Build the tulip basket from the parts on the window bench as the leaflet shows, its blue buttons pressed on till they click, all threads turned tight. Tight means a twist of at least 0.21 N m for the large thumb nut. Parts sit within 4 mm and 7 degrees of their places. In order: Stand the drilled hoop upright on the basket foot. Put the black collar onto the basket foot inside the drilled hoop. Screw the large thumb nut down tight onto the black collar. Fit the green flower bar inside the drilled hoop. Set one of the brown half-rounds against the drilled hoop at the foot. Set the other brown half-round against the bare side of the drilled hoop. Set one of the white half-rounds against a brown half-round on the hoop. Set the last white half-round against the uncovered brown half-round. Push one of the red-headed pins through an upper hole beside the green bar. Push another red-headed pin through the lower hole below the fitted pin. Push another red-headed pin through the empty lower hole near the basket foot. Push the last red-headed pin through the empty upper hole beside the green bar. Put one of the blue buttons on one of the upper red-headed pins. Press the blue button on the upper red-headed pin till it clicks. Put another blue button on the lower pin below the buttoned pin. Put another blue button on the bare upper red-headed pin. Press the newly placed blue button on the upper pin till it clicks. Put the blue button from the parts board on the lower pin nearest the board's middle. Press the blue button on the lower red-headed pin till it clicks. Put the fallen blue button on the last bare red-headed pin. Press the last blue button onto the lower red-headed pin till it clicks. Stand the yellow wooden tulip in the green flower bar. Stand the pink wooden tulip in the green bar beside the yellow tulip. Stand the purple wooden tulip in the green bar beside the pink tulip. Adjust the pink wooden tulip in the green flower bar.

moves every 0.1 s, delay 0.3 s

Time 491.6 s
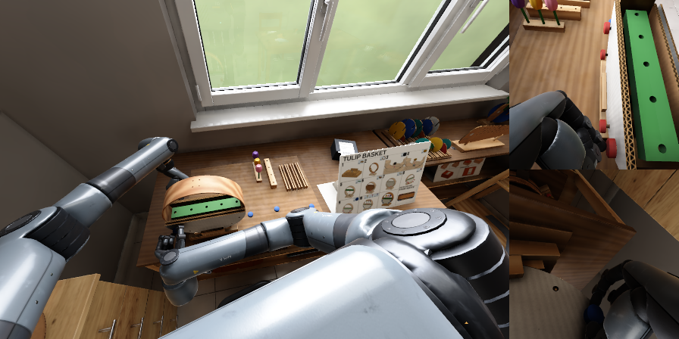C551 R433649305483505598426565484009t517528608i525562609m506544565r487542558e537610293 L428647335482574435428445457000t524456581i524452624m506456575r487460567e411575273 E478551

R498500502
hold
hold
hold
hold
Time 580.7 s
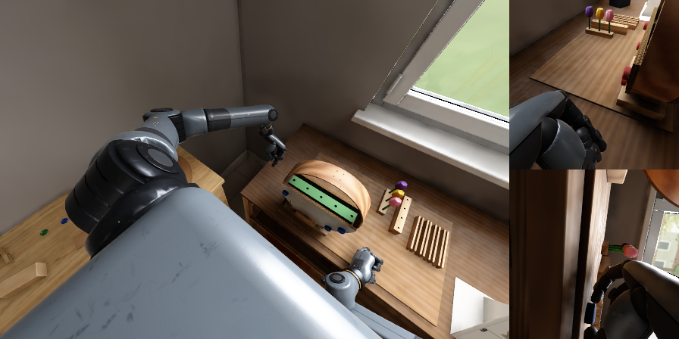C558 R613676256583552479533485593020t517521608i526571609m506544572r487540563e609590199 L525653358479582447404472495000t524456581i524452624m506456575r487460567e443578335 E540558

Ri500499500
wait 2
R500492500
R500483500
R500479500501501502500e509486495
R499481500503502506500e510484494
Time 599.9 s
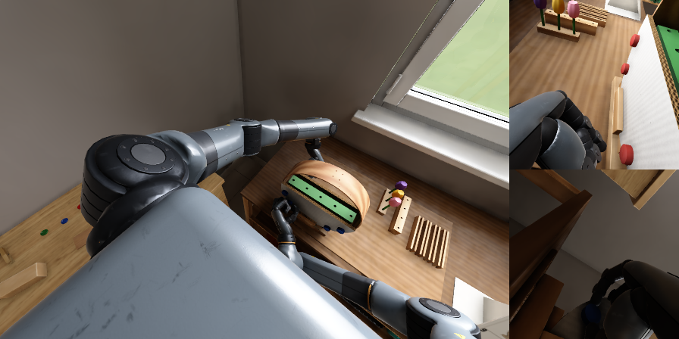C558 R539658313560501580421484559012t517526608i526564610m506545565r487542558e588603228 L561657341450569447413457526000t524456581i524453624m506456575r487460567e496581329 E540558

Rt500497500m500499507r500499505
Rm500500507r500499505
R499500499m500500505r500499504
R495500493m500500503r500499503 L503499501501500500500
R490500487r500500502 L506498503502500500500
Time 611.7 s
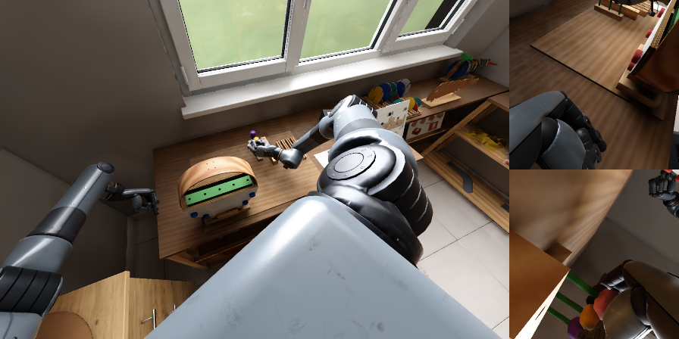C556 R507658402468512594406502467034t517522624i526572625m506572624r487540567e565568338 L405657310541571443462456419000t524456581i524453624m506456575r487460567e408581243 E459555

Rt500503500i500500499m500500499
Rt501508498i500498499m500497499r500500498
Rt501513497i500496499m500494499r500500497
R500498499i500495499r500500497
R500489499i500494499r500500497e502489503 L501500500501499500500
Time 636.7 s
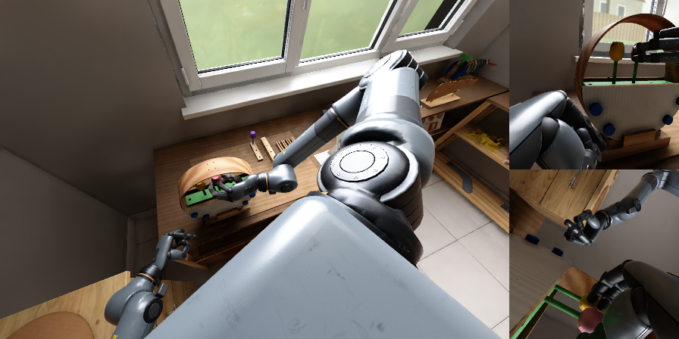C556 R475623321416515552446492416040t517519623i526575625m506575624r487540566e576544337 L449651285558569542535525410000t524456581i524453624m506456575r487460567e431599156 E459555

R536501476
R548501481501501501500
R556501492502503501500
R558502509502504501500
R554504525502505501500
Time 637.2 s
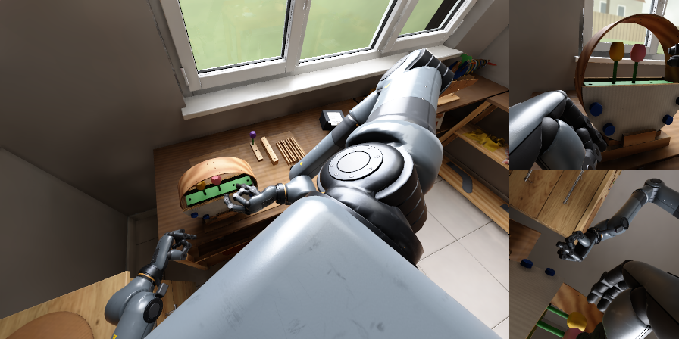C556 R493623310416514553446492416040t517519623i526575625m506575624r487540566e584541331 L449651285559569542535525410000t524456581i524453624m506456575r487460567e431599157 E459555

R545507539501508501500
R534511548500511501500
R522513554499513500500
R510515557499515500500
R500517558499518500500e487516514
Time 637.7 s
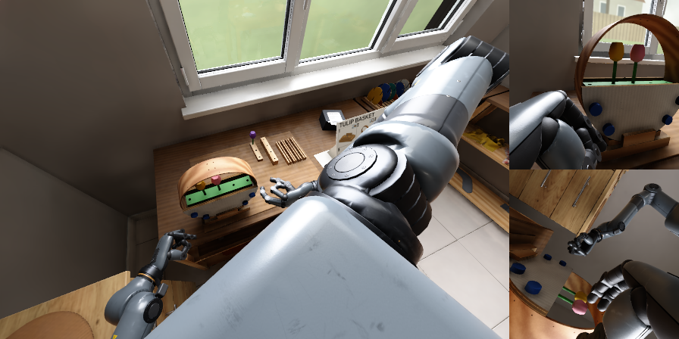C556 R520626325424512563436493424040t517519623i526575625m506575624r487540566e591535325 L449651285558569542534526410000t524456581i524453624m506456575r487460567e431599157 E459555

R492518557499519500500e487519514
R485518557499520500500e487519513
R482519555498521500500e484522514
R477518554498521500500
R474518554499521500500
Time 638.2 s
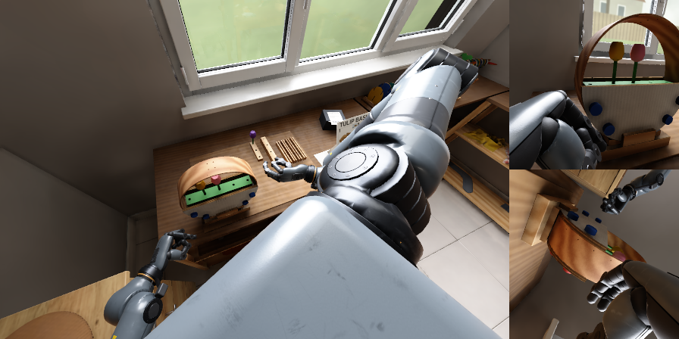C556 R520635356447513584415492448040t517519623i526575625m506575624r487540566e585543331 L449651285558569542535525410000t524456581i524453624m506456575r487460567e431599156 E459555

R473519552499521500500
R472519551499521500500
R473519550499520500500
R476518546499517500500e471527508
R483516539499513500500
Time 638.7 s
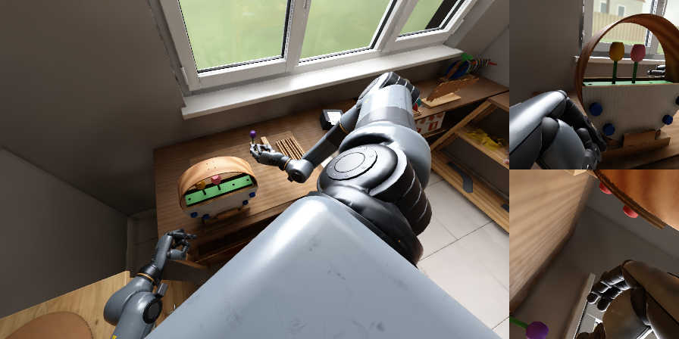C556 R509645385482515597402491483040t517519623i526575625m506575624r487540566e574557337 L449650285558570542535525410000t524456581i524453624m506456575r487460567e431599156 E459555

R489511528500508500500
R495505513
R498501503
hold
hold
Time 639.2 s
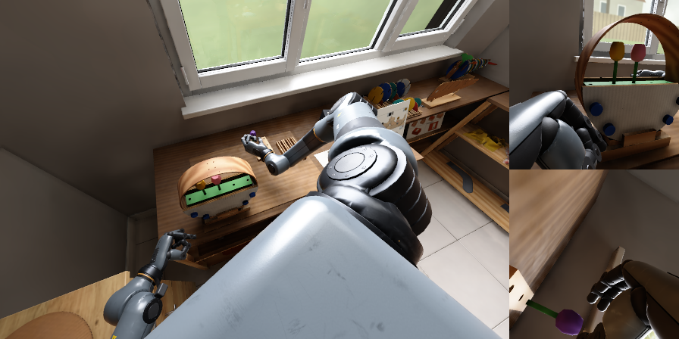C556 R502652403502515599400491503040t517519623i526575625m506575624r487540566e564567339 L449650285558569542535525410000t524456581i524453624m506456575r487460567e431599156 E459555

hold
hold
R499504509499500500500
R499508518498500500500
R499509520498500500500
R499509516
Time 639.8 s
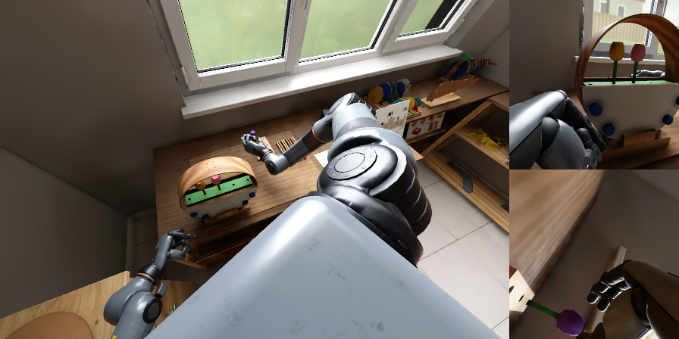C556 R502652403502515599400491503040t517519623i526575625m506575624r487540566e563568339 L449650285558569542535525410000t524456581i524453624m506456575r487460567e431599156 E459555

R500507514
R500506511
R500503506
R500501502499500499500
hold
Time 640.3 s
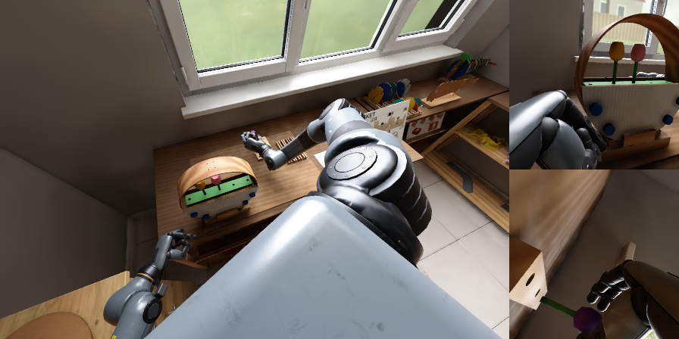C556 R502657413502517599400491503040t517519623i526575625m506575624r487540566e558572339 L449650285558569542535525410000t524456581i524453624m506456575r487460567e431599156 E459555

hold
Rt500503500i500497500m500497500
Rt500505500i499495500m500495500
Ri499495500
Rt500504500i499494500m500495500
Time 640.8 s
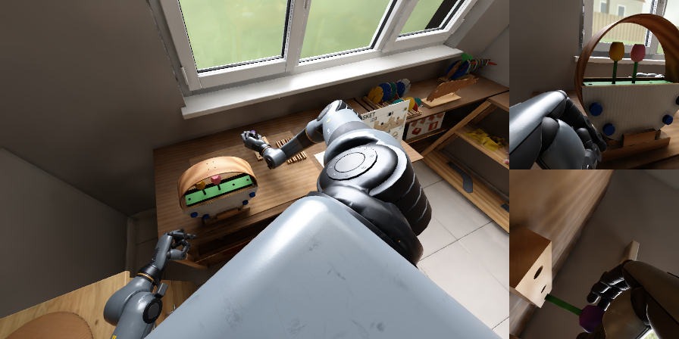C556 R502658414502518598400492503040t517519623i526575625m506575624r487540566e558572339 L449650285558569542535525410000t524456581i524453624m506456575r487460567e431599156 E459555

Rt500504500i500495500m500495500
Rt500501500i500499500m500499500
Rt500506499i500499499m500499499r500500499
Rt501511497i500497498m500497498r500500497
R500498500t501511497i500495498m500495498
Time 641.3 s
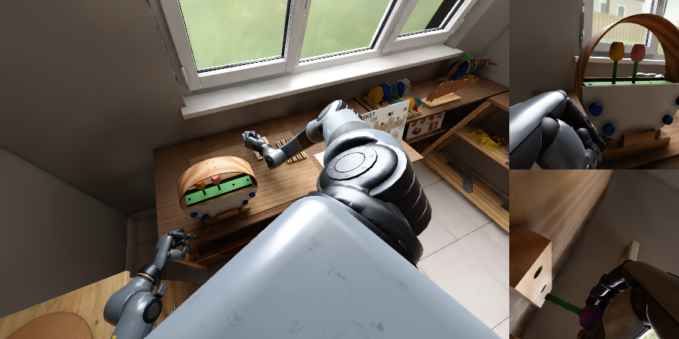C556 R502658414502518598400492503029t517523624i525567625m506569625r487540566e558572339 L449650285558569542535525410000t524456581i524453624m506456575r487460567e431599156 E459555

R500489500t501511498i500494499m500494498r500500497
R499479500r500500497
R499474500
R500472498r500500497
R504473485501497500500e516474501
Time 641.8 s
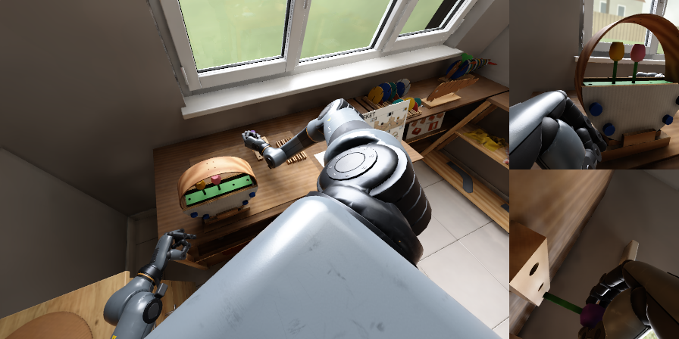C556 R502654414502518598400492503027t517525623i525568624m506569624r487540563e561568340 L449650285558569542535525410000t524456581i524453624m506456575r487460567e431599156 E459555

R507473469503495500500r500501497
R512475456504493500500
R515477449504492500500
R516479447504492500500r500501499
R516479446504492499500
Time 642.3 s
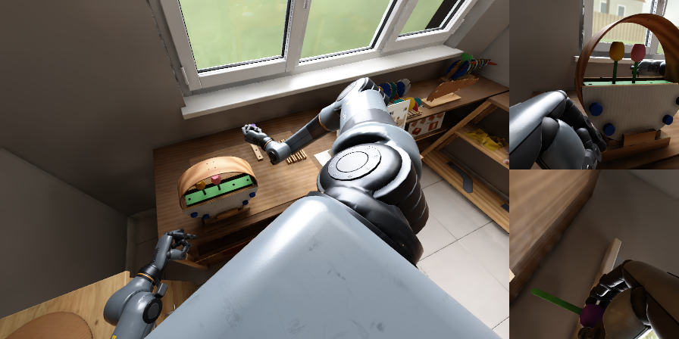C556 R503639405497516599400492498027t517525623i525567624m506569624r487541558e571555339 L449650285559569542535525410000t524456581i524453624m506456575r487460567e431599156 E459555

R517480446504492499500
R517480446504492499500e517478487
R517480446504492500500
R516479446503492500500
R515480445503493499500
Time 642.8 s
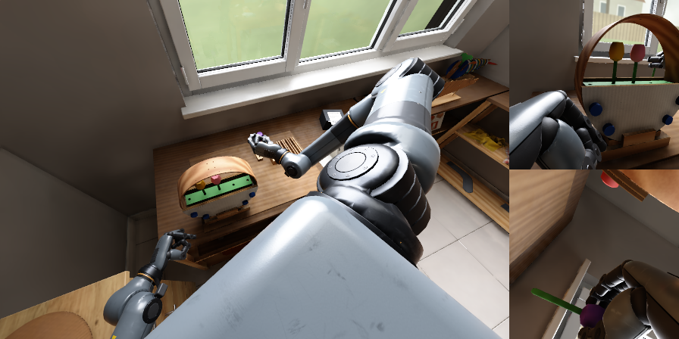C556 R511627376483510598402494483027t517525623i525567624m506569624r487542557e584542332 L449650285559569542534525410000t524456581i524453624m506456575r487460567e431599156 E459555

R513480445504493499500
R511480444504492500500
R508481444503492500500
R501483443503492500500
R491486443504492501500
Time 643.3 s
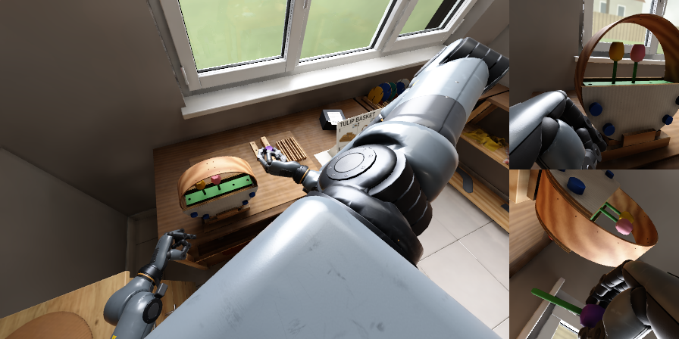C556 R518615346469504595405496470027t517525623i525567624m506569624r487542557e592533323 L449650285559569542534525410000t524456581i524453624m506456575r487460567e431599156 E459555

R477493447503492502500
R465500454503492502500e484542524
R456508465503492502500
R452513478503493502500
R459515493502495502500
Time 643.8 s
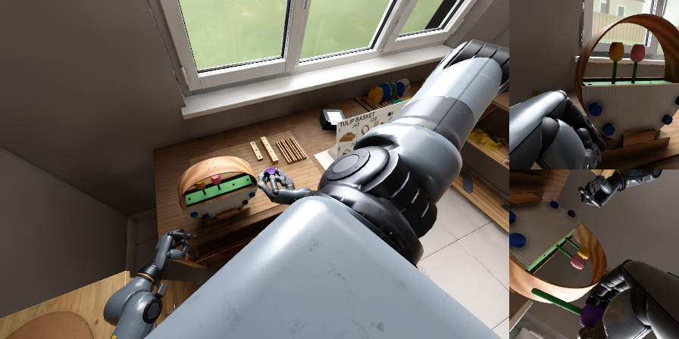C556 R512608316456498590410496456027t517525623i525567624m506569624r487542557e590542327 L449650285558569542534526410000t524456581i524453624m506456575r487460567e431600157 E459555

R471513504500497502500
R486508505
R496503502
hold
R501500500
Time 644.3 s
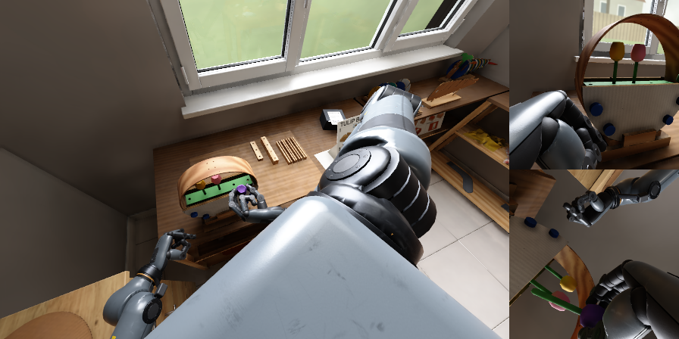C556 R492614309449493585415495448027t517525623i525567624m506569624r487542557e579560334 L449650285558569542535525410000t524456581i524453624m506456575r487460567e431599156 E459555

hold
hold
R497499510500500501500
R494499519499499502500
R493500520
